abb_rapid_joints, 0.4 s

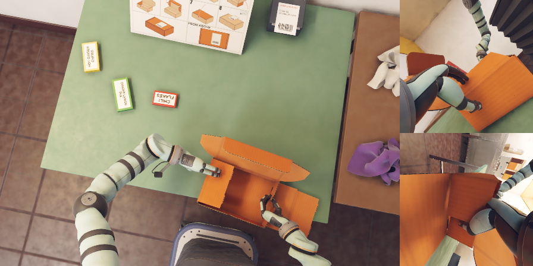R joints 4 42 -47 111 12 -21 -39, 378 -122 823, 83 1 -56, -2 100 -1, 0, tips 16 37 102, 14 46 104, 4 46 103. L joints 48 43 -74 65 -36 72 41, 424 99 866, -9 -64 -76, 10 75 -65, 56, tips 13 -5 105, 18 -74 105, 4 -73 105. Torso joints 327. Base. Camera 313 107 2160, 18 4 -98, 19 -98 0
T_ROB_R: MoveAbsJ [3.9,42.0,-46.7,111.0,12.3,-20.6,-39.2], vmax, fine, tool0;
T_ROB_R: g_MoveTo 0.0;
T_ROB_R: Set_thumb [15.6,37.2,101.5];
T_ROB_R: Set_index [14.3,46.2,103.6];
T_ROB_R: Set_middle [4.2,45.8,102.6];
T_ROB_L: MoveAbsJ [48.1,42.8,-74.4,64.6,-36.4,71.9,40.8], vmax, fine, tool0;
T_ROB_L: g_MoveTo 55.5;
T_ROB_L: Set_thumb [13.1,-5.3,104.7];
T_ROB_L: Set_index [17.7,-73.6,105.2];
T_ROB_L: Set_middle [3.7,-73.2,105.0];
Set_torso [326.8];
Set_base [0.0,0.0,0.0];

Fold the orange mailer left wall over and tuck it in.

T_ROB_R: MoveAbsJ [3.2,41.0,-46.2,109.4,10.1,-18.3,-40.5], vmax, fine, tool0;
T_ROB_R: Set_thumb [17.2,60.1,88.1];
T_ROB_R: Set_index [17.0,29.5,95.5];
T_ROB_R: Set_middle [4.3,40.7,100.1];
T_ROB_L: MoveAbsJ [48.1,42.7,-74.5,64.9,-36.5,71.0,41.1], vmax, fine, tool0;
T_ROB_L: g_MoveTo 55.6;
T_ROB_L: Set_thumb [13.0,-5.9,104.7];
T_ROB_L: Set_index [17.7,-74.1,105.2];
T_ROB_L: Set_middle [3.7,-74.2,105.0];
Set_base [0.0,-0.1,0.0];
